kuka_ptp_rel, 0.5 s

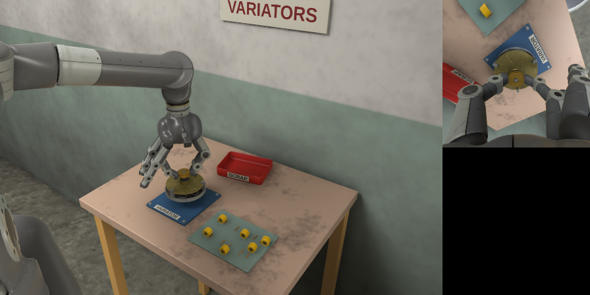R joints -81 80 -74 87 52 89 173, 542 392 99, 0 0 -100, -93 38 0, 26, tips 0 -26 175, 30 108 170, 0 23 177, -30 107 170. Torso joints 879. Camera 127 -366 665, 50 70 -50, 80 -59 -3

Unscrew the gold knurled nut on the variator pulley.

PTP_REL {A1 2.31, A2 -6.03, A3 7.35, A4 0.00, A5 -4.51, A6 -7.83, A7 -39.75}
GRIP(11.1)
SET_index({index_x 0.0, index_y -2.3, index_z 0.7})
SET_ring({ring_x 0.0, ring_y -2.7, ring_z 1.5})
SET_torso({t1 1.1})
